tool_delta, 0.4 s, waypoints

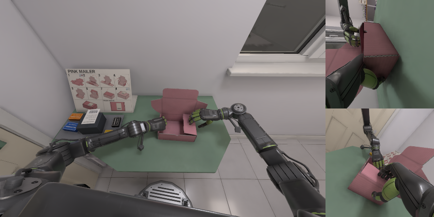R 192 540 351, -49 87 3, -87 -49 7, 53, tips 15 12 124, 21 80 126, 5 80 125, -12 81 122, -27 84 109. L -13 599 393, 10 70 71, -99 10 4, 4, tips 15 -34 124, 19 -51 124, 5 -53 125, -13 -55 122, -28 -57 109. Base. Head 9 49. Camera 1405, 0 75 66, 100 0 0

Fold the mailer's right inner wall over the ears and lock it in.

R499514511522500500501t500500500i500500500m500502500r500500500l500500500 L505502507501496500496t505464482i501518491m500510495r501505497l500501500 B500500500 E499500
